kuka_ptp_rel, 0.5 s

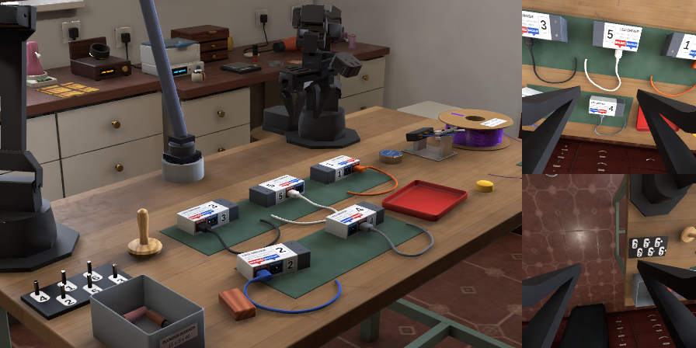R joints -56 -15 94 3 104 -52, 218 -683 287, 2 8 -100, 5 100 8, 66. L joints 56 37 38 2 104 57, 345 35 207, -2 -3 -100, 0 100 -3, 66. Camera 1223 -1093 606, -62 70 -35, 75 66 0

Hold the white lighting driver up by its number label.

R: PTP_REL {A1 23.76, A2 -3.55, A3 10.35, A4 2.71, A5 -4.17, A6 47.52}
L: PTP_REL {A1 0.00, A2 0.01, A3 -0.09, A4 0.00, A5 0.04, A6 0.00}
